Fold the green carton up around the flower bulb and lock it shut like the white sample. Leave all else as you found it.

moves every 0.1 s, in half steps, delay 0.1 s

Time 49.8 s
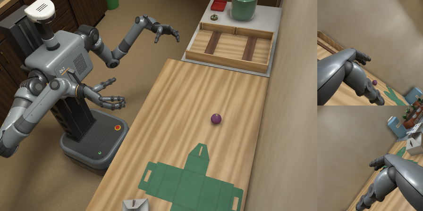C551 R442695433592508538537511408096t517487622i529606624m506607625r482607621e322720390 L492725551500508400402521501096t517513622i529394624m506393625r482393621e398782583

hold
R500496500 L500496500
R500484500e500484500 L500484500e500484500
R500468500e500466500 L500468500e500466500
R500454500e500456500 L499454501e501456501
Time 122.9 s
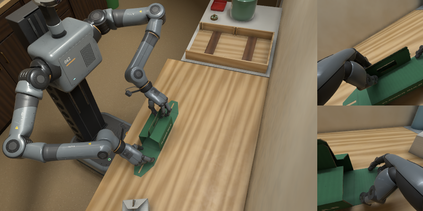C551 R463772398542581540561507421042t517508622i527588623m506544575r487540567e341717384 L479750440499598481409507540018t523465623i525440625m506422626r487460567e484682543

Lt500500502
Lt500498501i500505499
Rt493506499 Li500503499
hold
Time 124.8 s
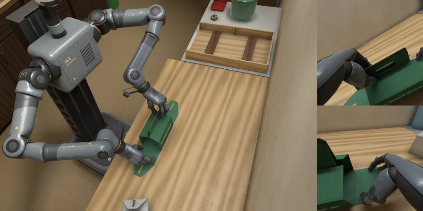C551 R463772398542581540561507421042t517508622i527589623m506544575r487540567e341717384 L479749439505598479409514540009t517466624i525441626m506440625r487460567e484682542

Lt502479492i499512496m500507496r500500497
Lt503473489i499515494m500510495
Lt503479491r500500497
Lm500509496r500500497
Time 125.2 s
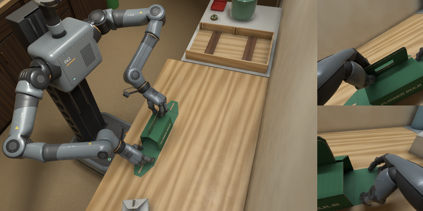C551 R463772398542581540561507421042t517508622i527588623m506544575r487540567e341717384 L479749439505598479409514540000t517460622i524445625m506443623r487460565e484682542

L503504497t503483493i499511495m500507497r500500497
L504508496t502489496i499508497m500504498r500500497
L504514496t502492498i499506498m500502499r500500497
L503518497t501495499i500505499m500501500
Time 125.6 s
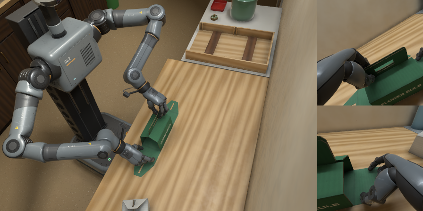C551 R463772398542581540561507421042t517508622i527588623m506544575r487540567e341717384 L479749439506598479409514540000t517460622i524445624m506444623r487460561e484683542

L503518497t501497499i500504499r500499498
L503516500t501498499m500500501
L504514504t501498499i500503499m500499501r500499499
L506514508i500502499m500498501r500499500
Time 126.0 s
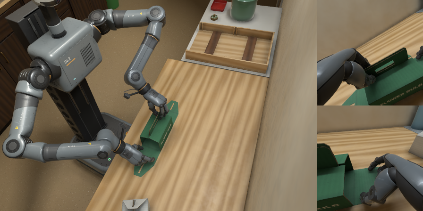C551 R463772398542581540561507421042t517508622i527588623m506544575r487540567e341717384 L479751439506598479409514540001t517462623i524445625m506444623r487459558e484684541

L508514512t500499500r500500501
L510514512r500500502
L509516508t499500500r500500503
L504516501r500500502
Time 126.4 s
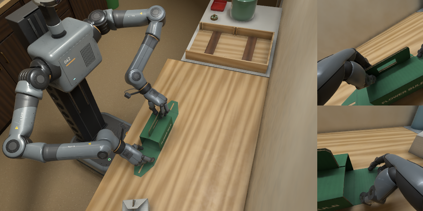C551 R463772398542581540561507421042t517508622i527588623m506544575r487540567e341717384 L480753440505598479409514540003t518462623i524444625m506442623r487459559e484685544

L503514494r500501502
L500512489i500502499
L497510486e501502484
L495510485r500500501e502500483
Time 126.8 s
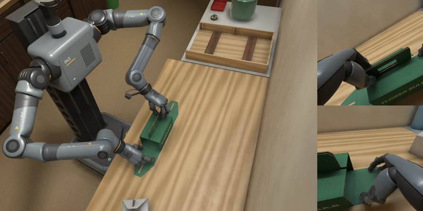C551 R463772398542581540561507421041t517508622i527588623m506544575r487540567e341717384 L480754440506598479409514540004t516463623i524444625m506442623r487459562e484686543

L495508485
hold
Rt494506500 L498506490
R498522496
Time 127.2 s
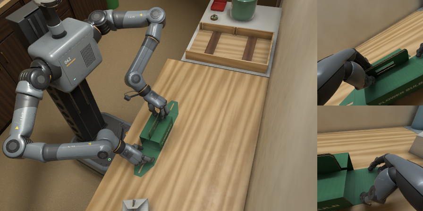C551 R463772398542581540561507421041t517508622i527588623m506544575r487540567e341718384 L479754439506598479409514540004t515464623i524443625m506442623r487459562e484685541

Lt503498500
R498520496t497502498i500497496 Lt503497499i500503499
R498504496t499504491i500492489 Lt503493498i500505499m500502499
R500486494t499508486i499489487 Lt503488496i499507498m500504498r500499498
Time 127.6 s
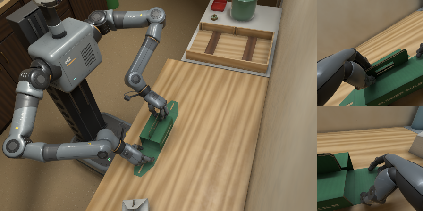C551 R463772398542582540561507421039t518508621i527585620m506544575r487540567e341718384 L479754438506598479409514540004t516463623i524443625m506442623r487459562e484685540

R501472490494498500500t500508488i499490491 Lr500500497
R497472486493494505500t501508494i499490497 Li499507497m500503499r500500497
R491480478492492506500t500509498i499490499 Lr500499497
R487486469495492506500t500512500i499488500
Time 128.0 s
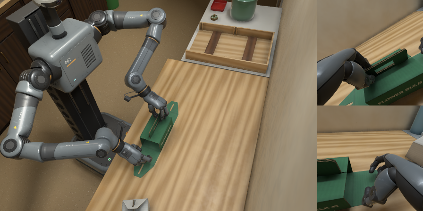C551 R462767396539584538563506423022t517519608i526571609m506544575r487540567e340714382 L479754438505598479409514540000t516461622i524445624m506444622r487459559e484685540

R487490464495492506500i499495500
R487494461493492507500t500506500i499495500 Lr500499498
R486496462493492507500t500504500i499496500
R484498464496492507500t500496499i500498499
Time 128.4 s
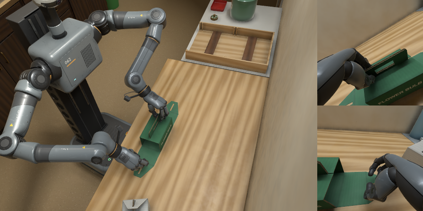C551 R459765388532588536567505426006t517530608i525562609m506544575r487540567e339709381 L479754438505598479409514540000t516461622i524445624m506444622r486457557e484685540

R486500462496492507500t501498499i500495498m500500498r500500498
R486502462495492506500t500501500i500499500m500500499r500500499 L500502500
R486504462493494507500 L500490500500504503500
R486506462493494507500t500504500m500500501r500500501 L501476501503506506500
